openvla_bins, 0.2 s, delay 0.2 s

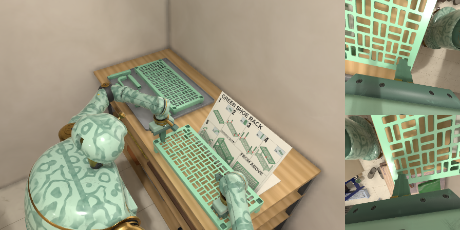R 195 376 980, -1 72 69, 84 -37 40, 0. L -47 117 1262, 3 75 67, -83 38 -40, 0. Base. Camera 1825, -1 -73 -68

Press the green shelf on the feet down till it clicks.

153 117 140 125 129 129 1 153 117 140 128 128 128 1 128 128 128
